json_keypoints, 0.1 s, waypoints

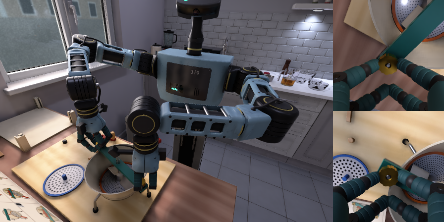R 478 -191 1022, 0 0 -100, -23 97 0, 18, tips 17 -17 129, 19 17 130, -19 5 126, -19 -5 126. L 513 43 1023, -1 0 -100, -90 -45 1, 18, tips 20 17 130, 19 -18 131, -19 -4 127, -19 6 127. Base. Camera 751 203 1422, -78 -36 -51, -44 90 4
{"right": {"points": [477.7, -190.8, 1142.1, 482.4, -209.4, 1022.1, 473.5, -172.6, 1022.1], "thumb": [17.1, -16.7, 129.2], "index": [18.6, 17.3, 130.1], "middle": [-18.6, 4.5, 126.4], "ring": [-18.6, -4.7, 126.4]}, "left": {"points": [513.6, 43.3, 1142.8, 495.6, 34.9, 1022.9, 529.9, 52.0, 1022.7], "thumb": [20.0, 16.7, 130.1], "index": [18.6, -17.9, 130.6], "middle": [-18.6, -4.1, 126.9], "ring": [-18.6, 5.7, 126.9]}, "base": [0.0, 0.0, 0.000]}

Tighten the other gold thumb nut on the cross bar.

{"right": {"points": [478.6, -197.3, 1143.4, 477.4, -209.2, 1023.4, 479.9, -185.7, 1023.4], "thumb": [18.3, 12.4, 113.2], "index": [18.6, -27.5, 95.2], "middle": [-18.6, -27.1, 99.5], "ring": [-18.6, 27.9, 100.0]}, "left": {"points": [511.8, 42.2, 1143.1, 501.0, 37.6, 1023.1, 521.9, 47.9, 1023.1], "thumb": [18.2, -8.2, 117.2], "index": [18.6, 20.7, 106.3], "middle": [-18.6, 20.9, 108.8], "ring": [-18.6, -19.4, 109.9]}, "base": [-0.3, -0.1, 0.000]}
